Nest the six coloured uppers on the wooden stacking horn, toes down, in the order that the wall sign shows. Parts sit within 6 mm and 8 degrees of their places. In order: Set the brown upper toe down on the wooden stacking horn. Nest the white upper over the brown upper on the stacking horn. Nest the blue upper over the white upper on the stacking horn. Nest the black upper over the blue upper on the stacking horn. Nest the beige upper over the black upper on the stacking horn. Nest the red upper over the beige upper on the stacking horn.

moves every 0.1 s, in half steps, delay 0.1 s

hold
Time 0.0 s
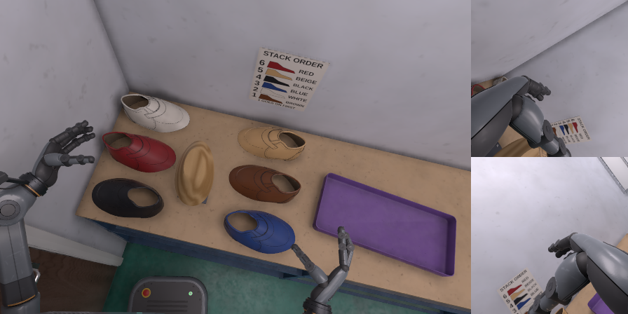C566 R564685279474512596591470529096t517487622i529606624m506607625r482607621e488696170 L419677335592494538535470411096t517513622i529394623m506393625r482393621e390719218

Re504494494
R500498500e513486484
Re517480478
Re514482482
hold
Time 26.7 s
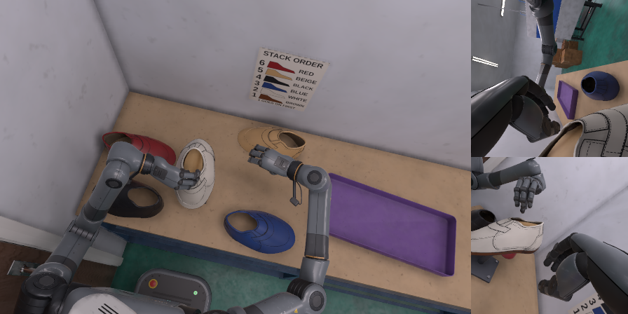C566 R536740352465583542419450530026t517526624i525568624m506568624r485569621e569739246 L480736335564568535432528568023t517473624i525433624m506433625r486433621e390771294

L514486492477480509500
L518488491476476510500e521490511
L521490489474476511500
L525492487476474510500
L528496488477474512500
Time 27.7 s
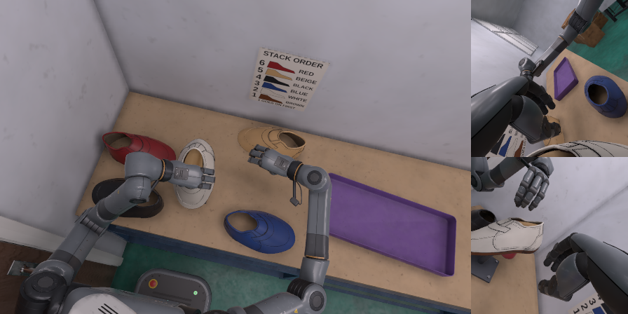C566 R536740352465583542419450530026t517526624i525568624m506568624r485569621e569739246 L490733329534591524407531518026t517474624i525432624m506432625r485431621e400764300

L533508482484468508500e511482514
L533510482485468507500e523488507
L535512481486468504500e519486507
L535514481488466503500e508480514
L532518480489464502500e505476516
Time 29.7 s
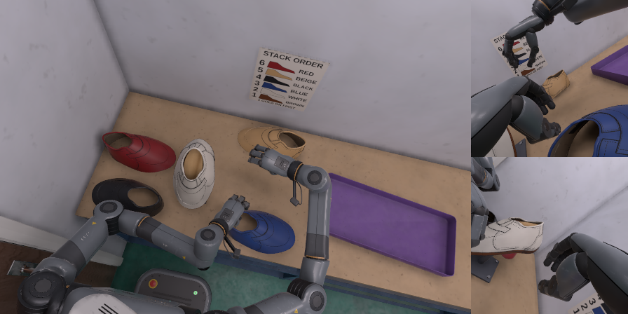C566 R536740352465583542419450530026t517526624i525568624m506568624r485569621e569739246 L525764312533592521462533414026t517474624i525432624m506432625r485431621e416756303

L507518503499494494500
hold
hold
hold
L507512503
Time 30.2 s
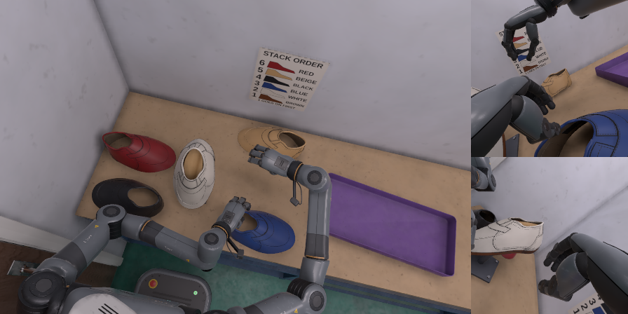C566 R536740352465583542419450530026t517526624i525568624m506568624r485569621e569739246 L528770312538590523471535411026t517474624i525432624m506432625r485431621e417758301

L512526504502500499500t500496500i500502500m500503500r500503500
L519542505t500493500i500504500m500505500r500505500
L523552507m500505500r500505500
L520546509500502500500t500494500i500504500m500505500r500506500e509502495
L514534508t500495500i500504500m500505500r500506500e504498500
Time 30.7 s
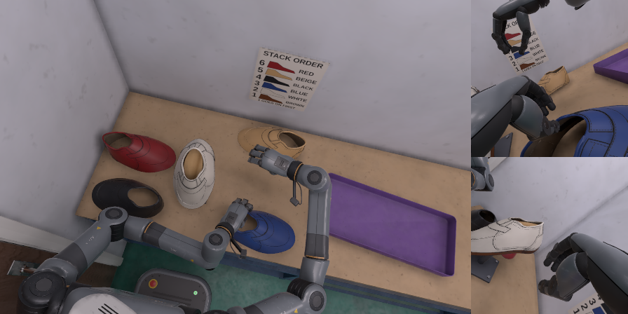C566 R536740352465583542419450530026t517526624i525568624m506568624r485569621e569739246 L532778314538589524471536411017t517469624i525435624m506436625r486436621e418760299

L506518506t500495500i500504500m500505500r500506500
Lt500495500i500504500m500505500r501506500
Lt500495500i500504500m500505500r501506500
Lt500495500i500504501m500506500r501506500
Lt500499499i500504500m500500499
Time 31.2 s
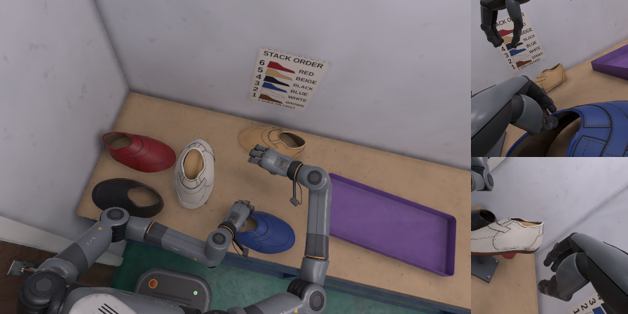C566 R536740352465583542419450530026t517526624i525568624m506568624r485569621e569739246 L533782315538589523470536412004t517462624i525441624m506443625r487444621e419760299

Li499505500m500499499
Lt500496499i500502499m500503499r500503499
L500498500t501484495i499507497m500507498
L502488499t503472489i499513494m500510496r500502500
L502474499t505465483i499517492m500511495r500505498
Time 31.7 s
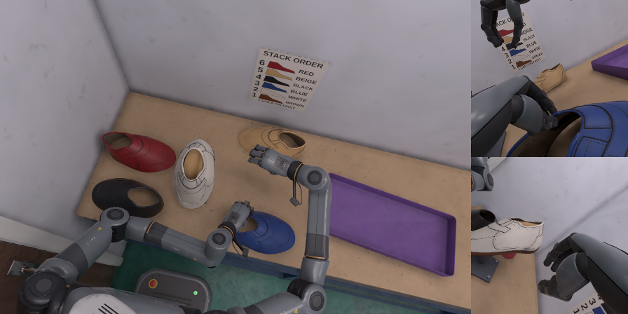C566 R536740352465583542419450530026t517526624i525568624m506568624r485569621e569739246 L533782315538589523470536412001t517461624i524444625m506444625r487449621e419760299

L503454498t505467484
L505438497r500506497
L507432496r500504498
L506434499e520476509
L504446500e515478509
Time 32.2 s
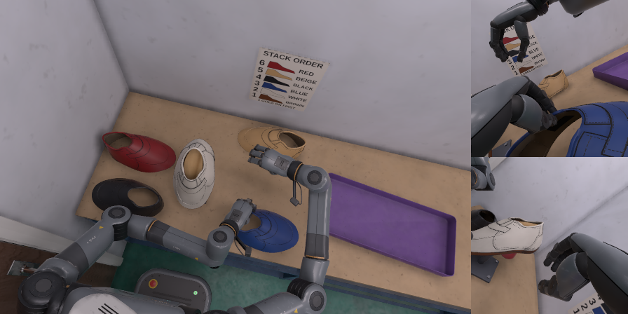C566 R536740352465583542419450530026t517526624i525568624m506568624r485569621e569739246 L535770314538589523470536412000t516459624i524445624m506445625r487450621e422757300

L503464501e510486505
L502482499
hold
L499498498
hold
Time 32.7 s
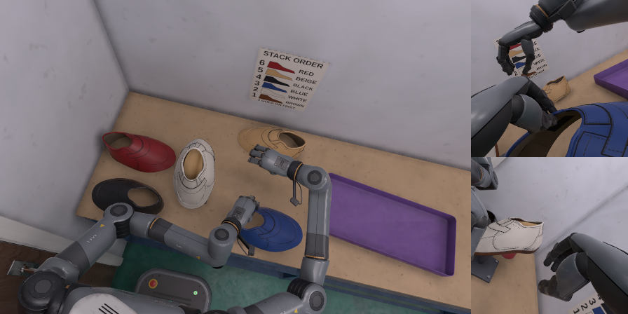C566 R536740352465583542419450530026t517526624i525568624m506568624r485569621e569739246 L535762314538590524470536412000t516459624i524445624m506445625r487450621e424754301

L500496500
L498482501499504503500
L496462500499510506500
L492440503496518509500
L485424507494524513500e490448534
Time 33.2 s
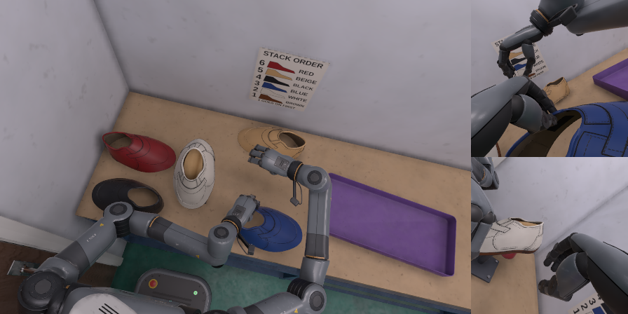C566 R536740352465583542419450530026t517526624i525568624m506568624r485569621e569739246 L535760314537590523468535412000t516459624i524445624m506445625r487450621e424752302

L476416510493530516500e477422550
L469416510495532515500t506468483m500511494e464412553
L466422509497534514500e457418545
L463428509497536514500e461440531
L461434510497538511500e463462520
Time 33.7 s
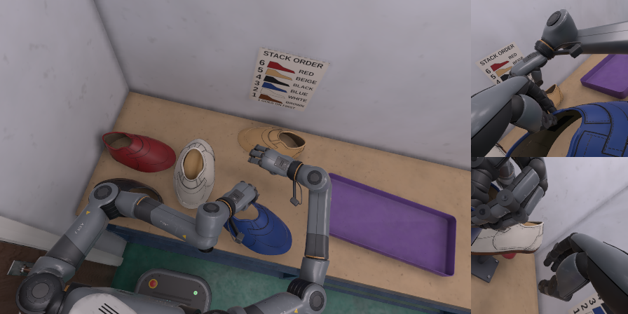C566 R536740352465583542419450530026t517526624i525568624m506568624r485569621e569739246 L529738316528595510440525424000t517459624i524444624m506445625r487451620e417734314

L460440511498538508500
L459446514500538507500
L457448515501538506500
L456454513505536504500
L456458513506536501500
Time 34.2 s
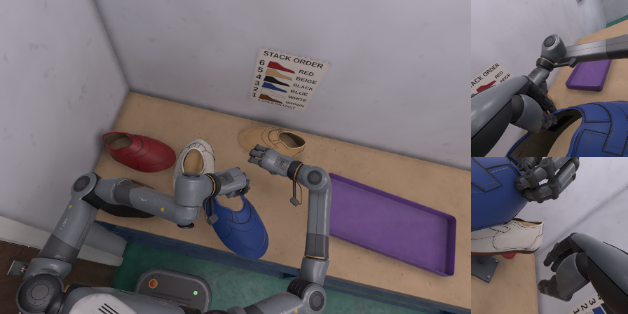C566 R536740352465583542419450530026t517526624i525568624m506568624r485569621e569739246 L518723319522598501415519450000t517459623i524444624m506445624r487451620e408726318

L456464513507538500500
L457468515509538499500
L457472515512536500500
L457476515513534499500
L460482515515534498500
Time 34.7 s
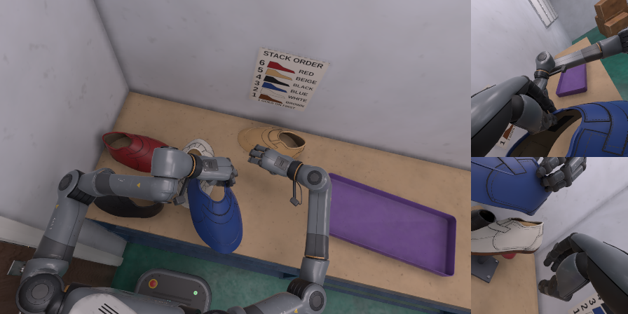C566 R536740352465583542419450530026t517526624i525568624m506568624r485569621e569739246 L506713323522598502404522484000t517459623i524444624m506445624r487451620e399725319

L460486515517534497500
L461492517518532496500
L463498516520532495500
L466504517523530495500
L468510517524528497500t505469484m500512494r500502499
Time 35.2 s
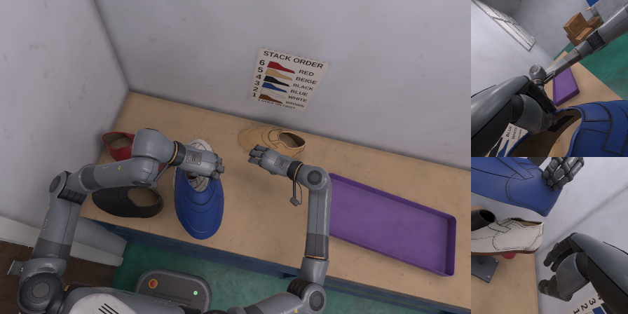C566 R536740352465583542419450530026t517526624i525568624m506568624r485569621e569739246 L496710327528595510405526517000t517459623i524444624m506445624r487451620e392727318

L471518518526528496500
L472528520526528496500
L479542520527526495500
L487556520526522496500
L495572522518514498500
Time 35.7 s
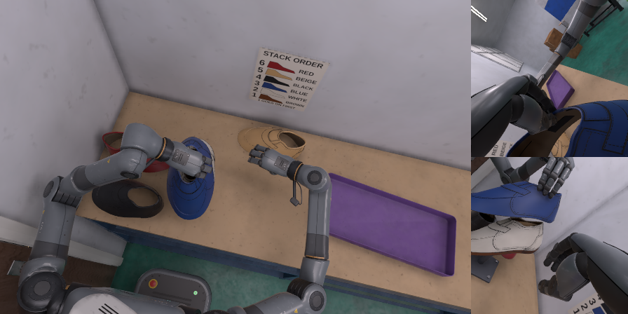C566 R536740352465583542419450530026t517526624i525568624m506568624r485569621e569739246 L489716333537590524415523547000t517459623i524444624m506445624r487451620e385734316

L502582522510506501500
L504576521506502501500
L503560517504500500500t504476489i499514494m500509495r500501500
L502544511t501492497i500505498m500503498
L501532506t500501500i500499500m500499500r500499500
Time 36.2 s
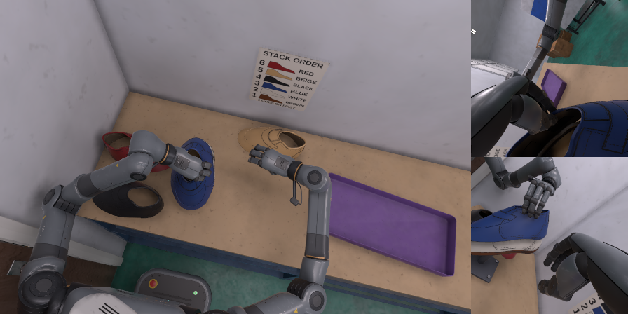C566 R536740352465583542419450530026t517526624i525568624m506568624r485569621e569739246 L489735339540586531418518555000t517459623i524444625m506445624r487451620e382744312

L500516504t500501500i500499500r500498500
Lt500501500i500498500m500498500r500497500
L500500500t500502500i500498500m500498500r500497500
L497496499t500507500i501494500m500494500r499493500
L492486495t500510499i501493500m500493500r499492500
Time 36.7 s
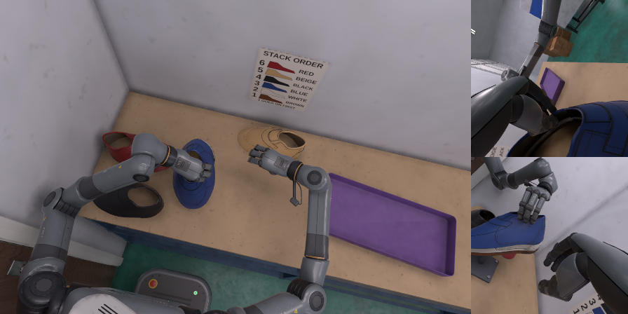C566 R536740352465583543419450530026t517526624i525568624m506568624r485569621e569739246 L489739340540586531418518554003t517462624i525441625m506443625r487448620e381746311

L489476490i500496500m500495500r499492500
L484466486t500504500i500499500r499493501
L483462484t500501500
L485466488t500499501
L484474493t500499500r500499500
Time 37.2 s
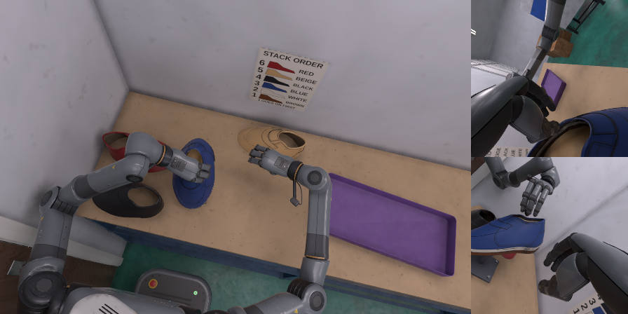C566 R536740352465583543419450530026t517526624i525568624m506568624r485569621e569739246 L487733337540586531418518554019t517471623i525436625m506437625r486437621e380744312

R494498501 L486486497
R492498503
L490498504
hold
R492500503 Lt500503500i500497500m500497500r500497500
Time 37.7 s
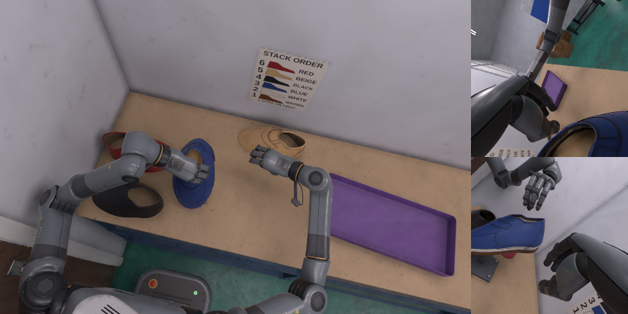C566 R536740352465583543419450530026t517526624i525568624m506568624r485569621e569739246 L486729336540586531418518555017t517470623i525436625m506437625r486437621e379742312

L490496504498502504500t500504500i500496500m500495500r500495500
L494488506494506509500
R494498501 L504480507489510516500
R500500500 L518472510484512524500
R508500498 L532462513482514528500
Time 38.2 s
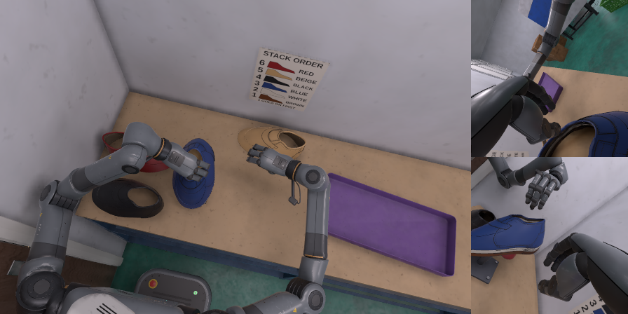C566 R534740353465584542418451530026t517526624i525568624m506568624r485569621e569739246 L485727337533591524420514558025t517474623i525432625m506432625r486432621e382737315

L534456517480514529500
R503500498500502500500 L529450520480512529500
R497500499 L520444525479506527500
R496498500500500500500 L506436532479498523500
L493430537480490517500
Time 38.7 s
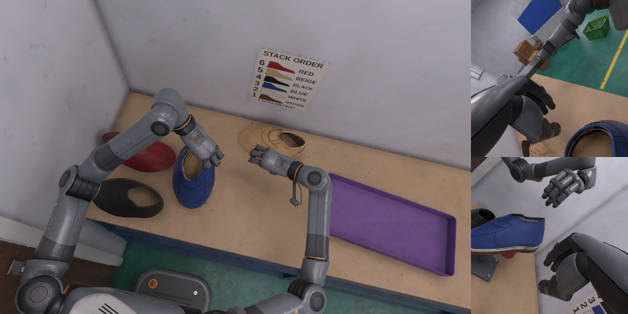C566 R536740352465584543419450531026t517526624i525568624m506568624r485569621e569739245 L491714342510599503423505564026t517474623i525432625m506432625r486432621e404715319

L472424538483480503500
L455424537488470491500
L446430534492466484500
L445440529496468479500
R497500499 L450448526497470476500
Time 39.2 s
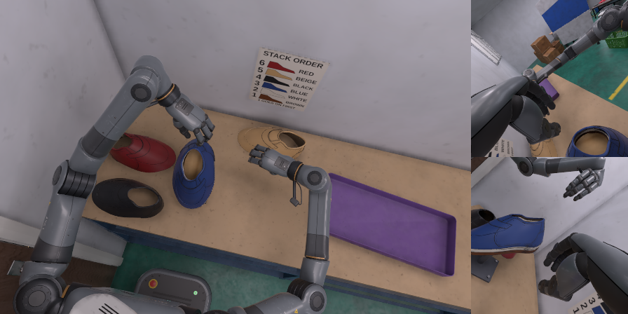C566 R536740352465583543419450531026t517526624i525568624m506568624r485569621e569739246 L482695351514599493412515544026t517474623i525432625m506432625r486432621e406702318

R500500500 L457452522499470475500e432514504
R502500499 L463452520500474477500
L466452521500480481500
L474456519500488488500
L483464515
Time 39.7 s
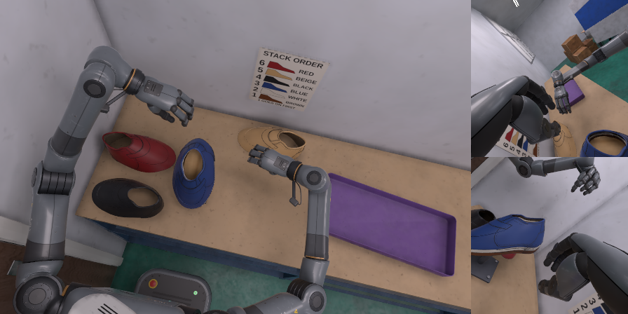C566 R535740352465583543419450531026t517526624i525568624m506568624r485569621e569739246 L472682357534594497409534523026t517474623i525432625m506432625r486432621e391704319

L495478508
hold
L500500500
hold
hold
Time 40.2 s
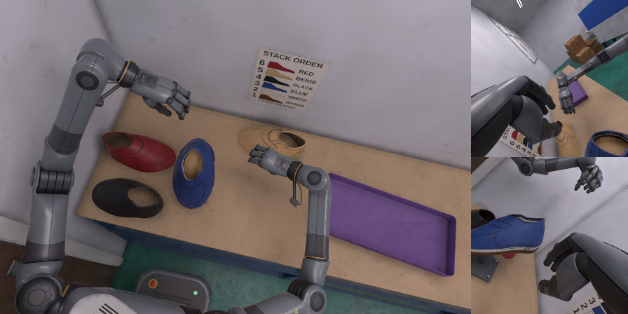C566 R536740352465583543419450531026t517526624i525568624m506568624r485569621e569739246 L471678359535594498409534522026t517474623i525432625m506432625r486432621e392701319

hold
R493490504505500504500
R482478509511500507500
R460464515519504512500
R441454522524506516500
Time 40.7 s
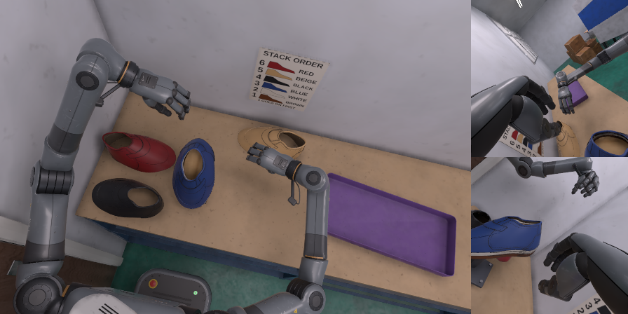C566 R533737353462580547421446528026t517526624i525568624m506568624r485569621e569740246 L471678359535594498409534522026t517474623i525432625m506432625r486432621e392701319

R425446523526506519500 L497500499
R418440523526508524500
R414440518526510526500
R413444511523512530500e466552517
R411450508520512532500
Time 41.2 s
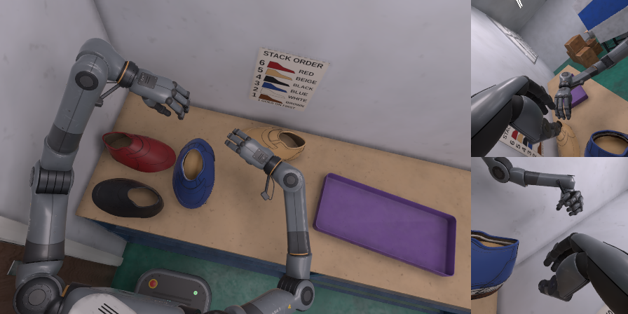C566 R512721360453558566436426519026t517526624i525568624m506568624r485569621e564748249 L471678359535594498409534522026t517474623i525432625m506432625r486432621e391701319

R412458505517512532500
R409468502513512532500 L500498500
R409476497508514535500
R411486496500516535500
R414496494497516533500
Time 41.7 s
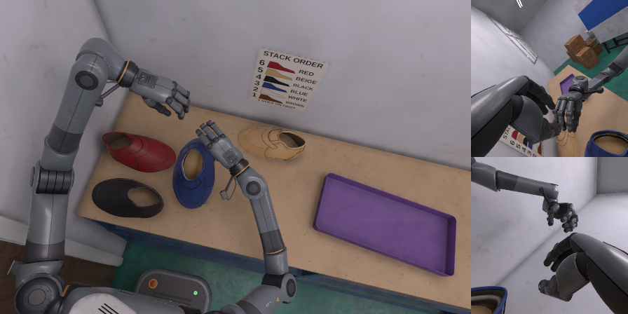C566 R487711361448534578464408517026t517526624i525568624m506568624r485569621e554761253 L471678359535594498409534522026t517474623i525432625m506432625r486432621e392701319

R425504492495514529500
R433512490491512527500
R438520491489512523500
R439530488483512522500
R435544486477514519500
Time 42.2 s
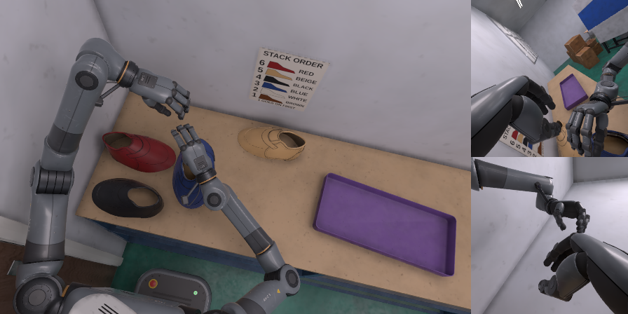C566 R468714359450528582491404528026t517526624i525568624m506568624r485569621e556756256 L471678359535594498409534522026t517474623i525432625m506432625r486432621e392701319

R434556484473516517500
R434566480470516512500
R433572475466516509500
R437576471465516505500e451526528
R442580467465514500500e451528523
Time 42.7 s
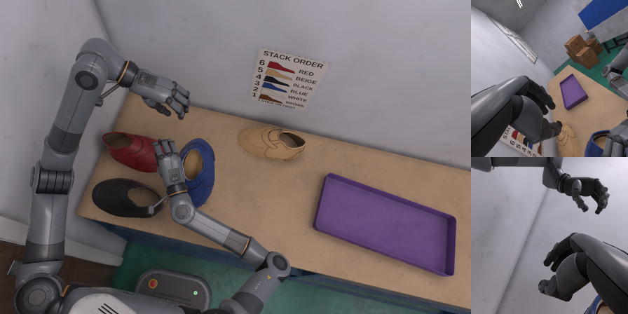C566 R451732353457545578508416553026t517526624i525568624m506568624r485569621e549756265 L471678359535594498409534522026t517474623i525432625m506432625r486432621e392701319

R449584463465514496500e449530517
R451584459465512493500e447532514
R457582456464512492500e446528512
R461582456465512489500e446526508
R467576454467510485500e451524504
